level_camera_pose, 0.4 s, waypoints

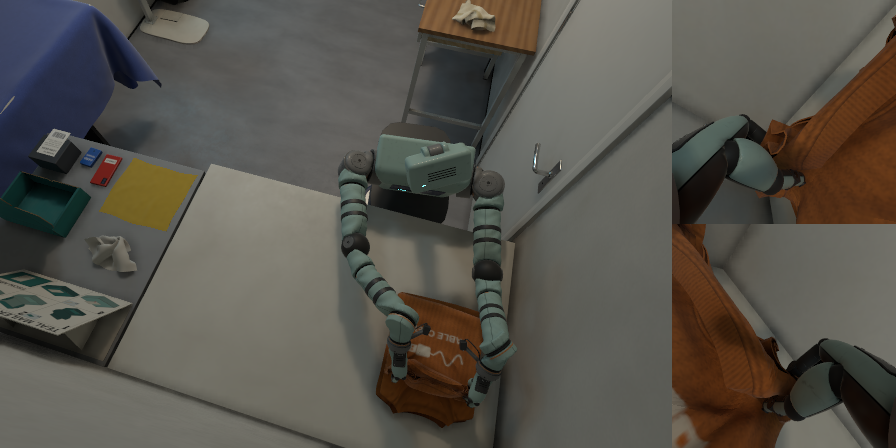R 188 1223 82, -1 99 -15, -10 -15 -98, 4, tips 13 24 106, 18 40 105, 3 41 106. L 385 1222 21, -5 99 -15, 29 16 94, 3, tips 14 -26 106, 18 -42 105, 6 -42 106. Base. Camera 1315, 1 91 42, 100 -1 0
R547806270499599485490485402004t500500500i500500500m500500500 L596805255495599485529516594003t500500500i500500500m500500500 B500500500

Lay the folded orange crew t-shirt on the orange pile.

R547807269499599487490487401000t503531488i497482491m502490493 L596807254495599487529514595000t503470487i498518492m498511494
